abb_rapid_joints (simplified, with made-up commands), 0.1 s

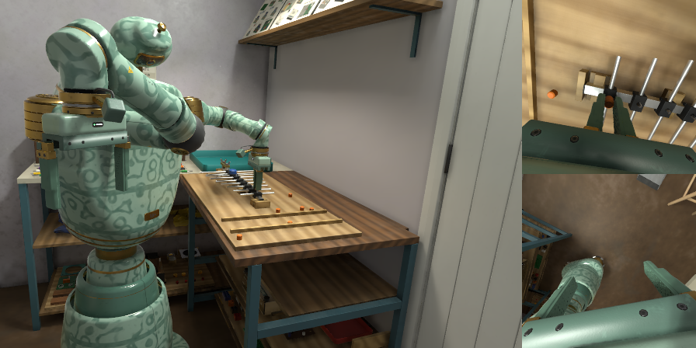R joints 97 -24 59 114 8 163 16, 412 -390 271, 0 0 -100, 0 -100 0, 110. L joints 115 108 -115 138 111 -103 -67, 285 422 84, 0 0 -100, -76 65 0, 15. Torso joints 251. Base. Camera 892 -747 440, -44 87 -23, 88 46 6
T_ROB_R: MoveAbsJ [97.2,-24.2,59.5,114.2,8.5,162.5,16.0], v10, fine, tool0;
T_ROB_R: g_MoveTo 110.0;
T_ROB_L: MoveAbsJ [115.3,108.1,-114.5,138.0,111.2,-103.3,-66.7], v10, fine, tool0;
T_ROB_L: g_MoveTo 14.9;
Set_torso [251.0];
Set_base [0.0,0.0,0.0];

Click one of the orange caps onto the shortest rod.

T_ROB_L: MoveAbsJ [115.1,108.2,-115.3,137.8,109.9,-102.2,-67.4], v40, fine, tool0;
T_ROB_L: g_MoveTo 0.0;
